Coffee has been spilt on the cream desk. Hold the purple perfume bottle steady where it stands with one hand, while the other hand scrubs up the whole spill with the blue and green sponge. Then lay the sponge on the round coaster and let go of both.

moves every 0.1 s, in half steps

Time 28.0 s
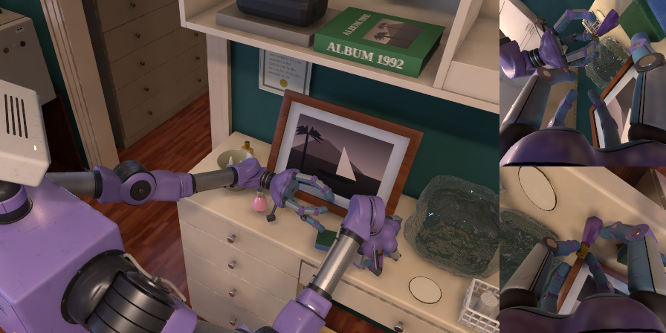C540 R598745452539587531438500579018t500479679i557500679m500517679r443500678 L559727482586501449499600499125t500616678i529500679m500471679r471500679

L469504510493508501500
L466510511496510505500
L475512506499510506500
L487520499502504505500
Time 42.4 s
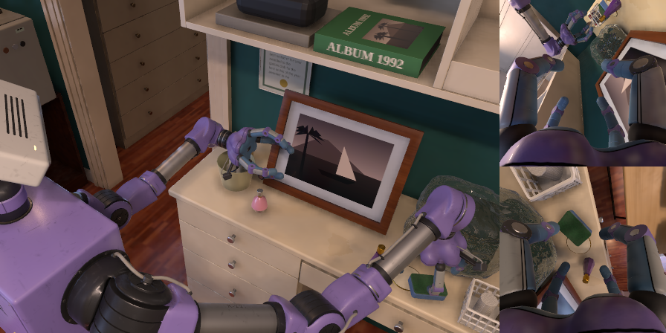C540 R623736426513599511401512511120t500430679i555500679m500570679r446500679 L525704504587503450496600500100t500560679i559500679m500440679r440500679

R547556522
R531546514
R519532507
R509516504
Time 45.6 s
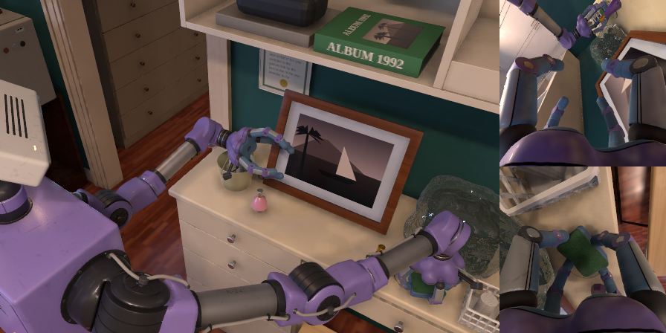C540 R631761431515598511402514512085t500451679i534500680m500556680r464499681 L525704504587503450496600500100t500560679i559500679m500440679r440500679

Rm500493500
Rm500493500
R501492498m500493499
R499484502m500493499
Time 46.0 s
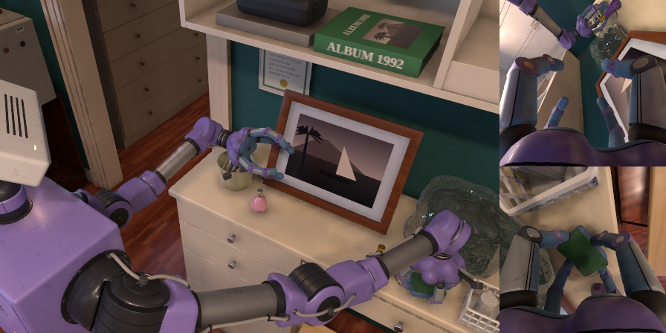C540 R631760431515598511402514512082t500451679i534499680m501553681r465499681 L525704504587503450496600500100t500560679i559500679m500440679r440500679

R489476515501498498500
R473474529500494500500
R465484539500494500500
R464496540500494500500
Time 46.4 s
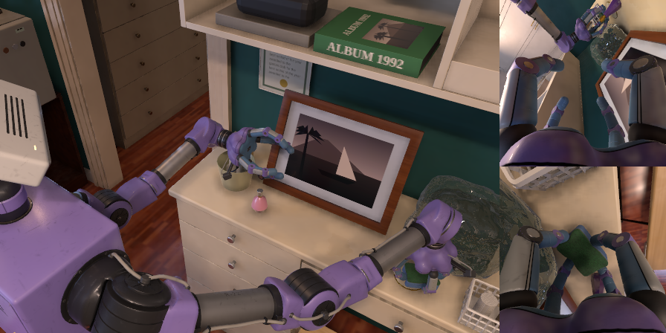C540 R626756437516598512401515508081t500451679i534499680m501552681r465499681 L525704504587503450496600500100t500560679i559500679m500440679r440500679

R470506532
R480506524499496502500
R490504511
hold
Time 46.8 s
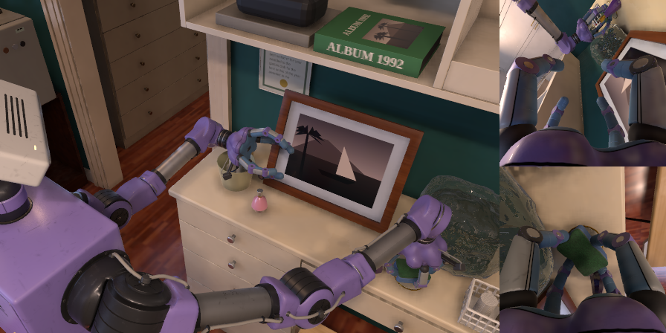C540 R622757441515598512401514506081t500451679i534499680m501552681r465499681 L525704504587503450496600500100t500560679i559500679m500440679r440500679

hold
R501508498
R501514498
R501516498
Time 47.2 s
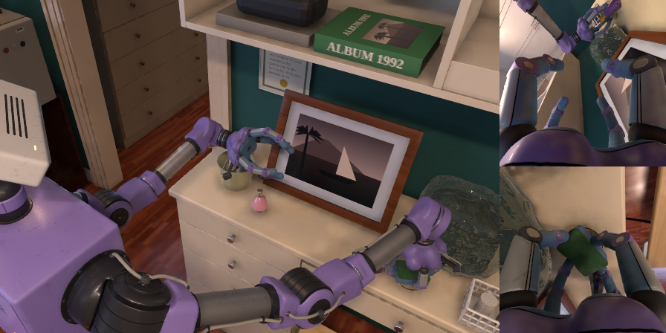C540 R622758441514598512401514506081t500451679i534499680m501552681r465499681 L525704504587503450496600500100t500560679i559500679m500440679r440500679

R502514501
R500510500
hold
hold
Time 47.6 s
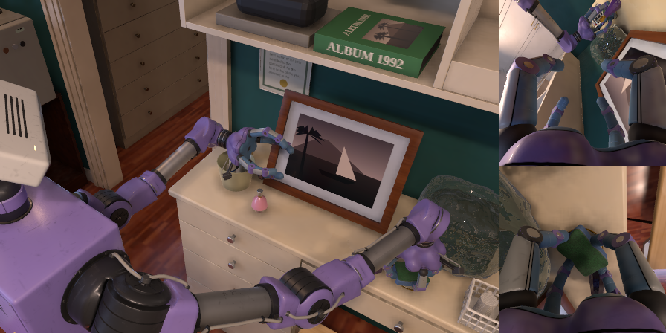C540 R622760441515598512401514506081t500451679i534499680m501552681r465499681 L525704504587503450496600500100t500560679i559500679m500440679r440500679

hold
Rt500486499i506501499m499507498r494501499
Rm499506498
Ri506501499m499507499r494501499
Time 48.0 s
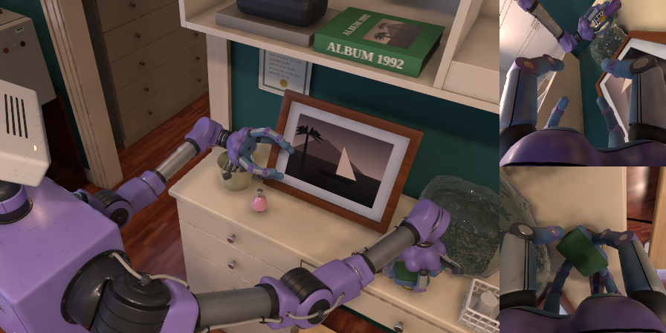C540 R622760441515598512401514506100t500439679i539500680m500558679r459499680 L525704504587503450496600500100t500560679i559500679m500440679r440500679

Rt500497500i506500499m500507499r494501499
Ri506500499r494501499
Ri507500500r494500499
Ri508500500m500502500r492500499
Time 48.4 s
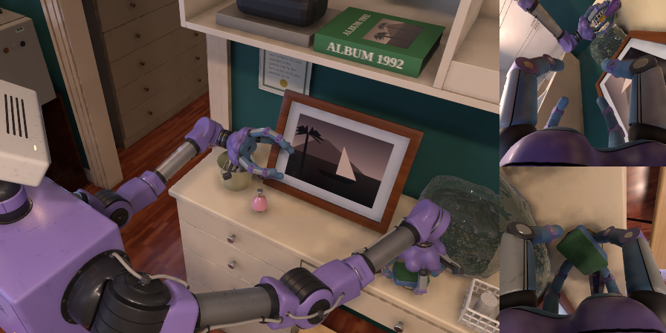C540 R622760441515598512401514506106t500438679i546500679m500564679r453500679 L525704504587503450496600500100t500560679i559500679m500440679r440500679

Ri509500500r492500500
Ri508500500
hold
hold
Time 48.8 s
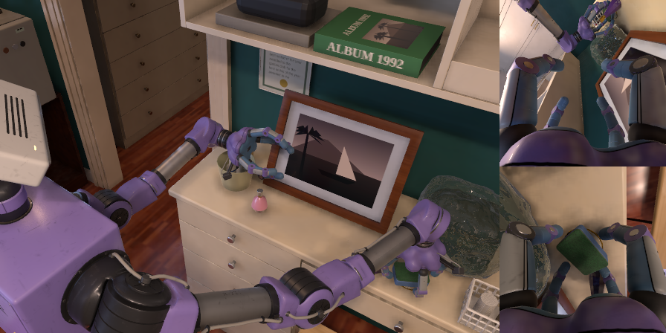C540 R622760441515598512401514506107t500438679i554500679m500564679r446500679 L525704504587503450496600500100t500560679i559500679m500440679r440500679

Rr499500500
hold
R500496500
R502486501
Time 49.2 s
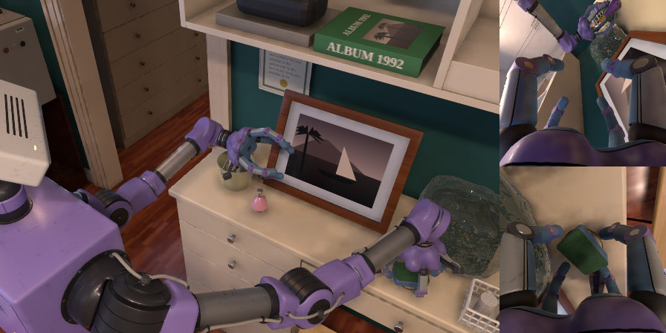C540 R622759441515598512401514506107t500438679i555500679m500564679r445500679 L525704504587503450496600500100t500560679i559500679m500440679r440500679

R503470499
R503450495
R499432488
R492418479
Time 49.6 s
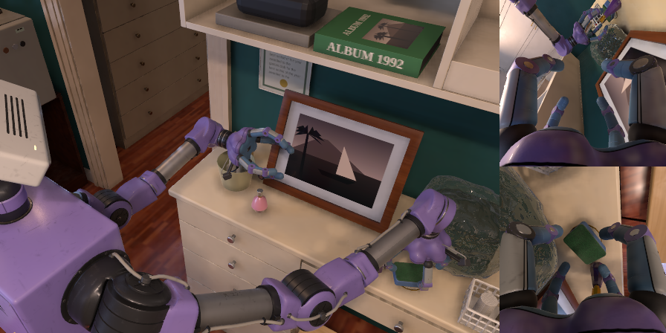C540 R622748439515598512401514506107t500438679i555500679m500565679r445500679 L525704504587503450496600500100t500560679i559500679m500440679r440500679

R485416465500500500500
R477422454
R473436444
R470448436
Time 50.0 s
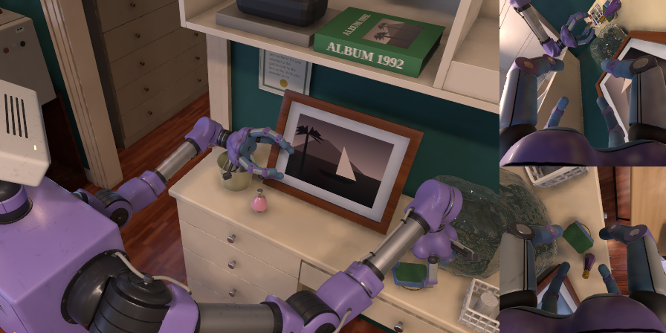C540 R617732429516598512401516506107t500438679i555500679m500565679r445500679 L525704504587503450496600500100t500560679i559500679m500440679r440500679

R470462436
R471472443
R476482456
R483490470
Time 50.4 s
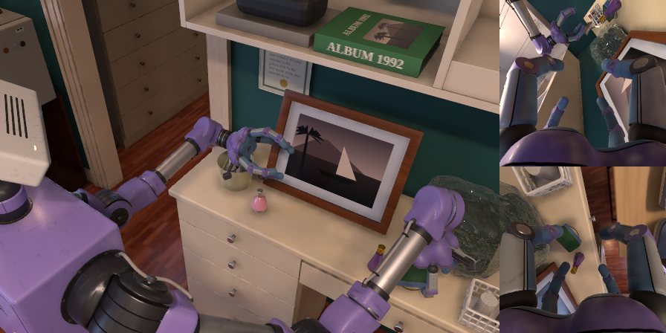C540 R612727419516598512401516506107t500438679i555500679m500565679r445500679 L525704504587503450496600500100t500560679i559500679m500440679r440500679

R490496484
R496498494
hold
hold
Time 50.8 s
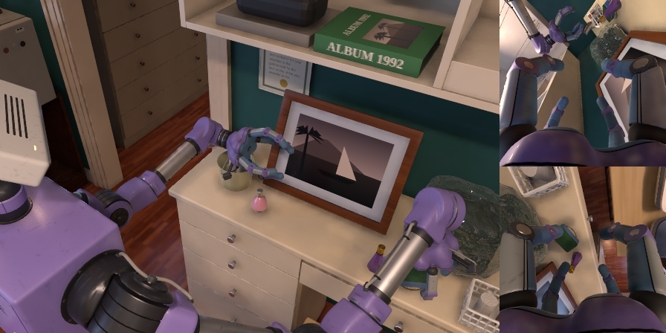C540 R611726417515598512401515506107t500438679i555500679m500565679r445500679 L525704504587503450496600500100t500560679i559500679m500440679r440500679

hold
hold
hold
hold
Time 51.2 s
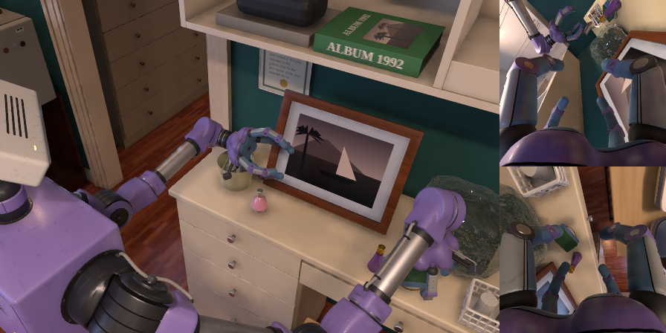C540 R611726417515598512401514506107t500438679i555500679m500565679r445500679 L525704504587503450496600500100t500560679i559500679m500440679r440500679

hold
hold
hold
hold
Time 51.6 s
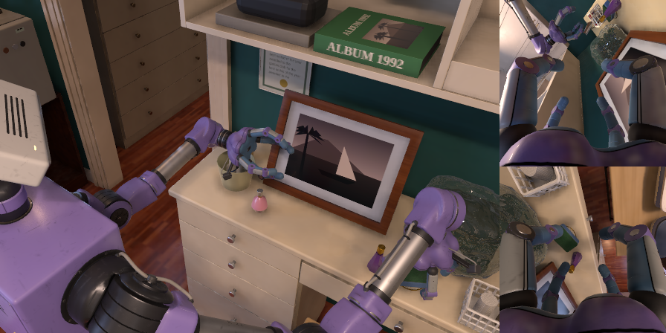C540 R611726417515598512401514506107t500438679i555500679m500565679r445500679 L525704504587503450496600500100t500560679i559500679m500440679r440500679

hold
hold
hold
hold
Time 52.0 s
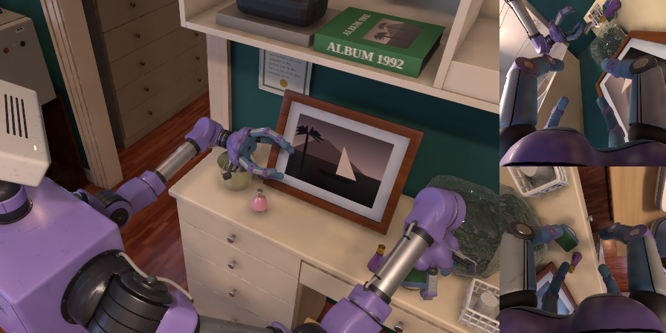C540 R611726417515598512401514506107t500438679i555500679m500565679r445500679 L525704504587503450496600500100t500560679i559500679m500440679r440500679

done
